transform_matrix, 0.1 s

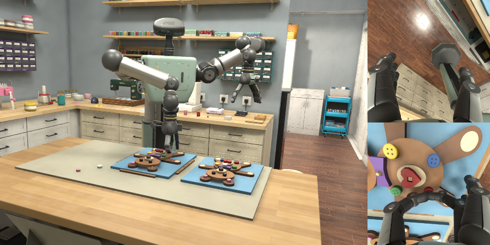R 506 -107 910, 0 0 -100, -88 48 0, 0, tips 0 -8 127, 23 79 145, 0 3 129, -23 79 144. L 373 351 1133, 0 0 -100, 0 -100 0, 126, tips 0 76 145, 23 -74 147, 0 -74 147, -23 -74 147. Base. Camera 1846 -494 1324, -93 31 -19, 31 95 4
right matrix: -0.475 -0.880 0.004 0.506 -0.880 0.475 0.004 -0.107 -0.005 -0.002 -1.000 0.910; gripper: 0.000; thumb: 0.000 -0.008 0.127; index: 0.023 0.079 0.145; middle: 0.000 0.003 0.129; ring: -0.023 0.079 0.144
left matrix: 1.000 0.000 -0.002 0.373 0.000 -1.000 0.000 0.351 -0.002 0.000 -1.000 1.133; gripper: 0.126; thumb: 0.000 0.076 0.145; index: 0.023 -0.074 0.147; middle: 0.000 -0.074 0.147; ring: -0.023 -0.074 0.147
base: 0.000 0.000 0.000

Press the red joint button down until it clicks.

right matrix: -0.476 -0.880 0.003 0.508 -0.880 0.476 0.003 -0.119 -0.004 -0.001 -1.000 0.927; gripper: 0.007; thumb: 0.000 -0.019 0.128; index: 0.023 0.092 0.137; middle: 0.000 0.015 0.129; ring: -0.023 0.095 0.135
